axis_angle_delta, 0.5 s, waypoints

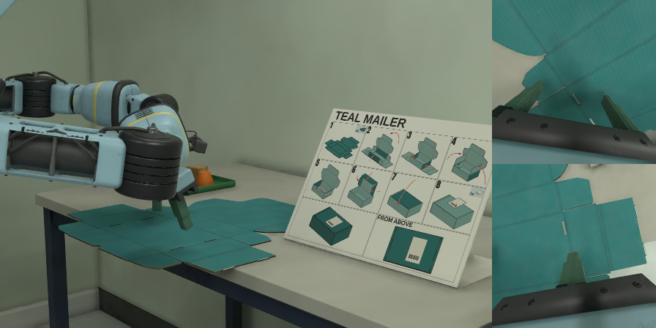R 563 -99 837, 37 7 -93, 21 -98 1, 0. L 619 156 826, 1 0 -100, -55 -83 0, 110. Base. Camera -49 -1476 1235, 47 86 -18, 88 -48 -1

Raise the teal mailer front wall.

right position: -13.4 5.7 -0.6; rotation: 0.22 -0.98 -0.02 6.6
left position: 0.0 -4.8 -3.1; rotation: 0.02 0.00 -1.00 12.5
base: 0.0 0.0 0.0
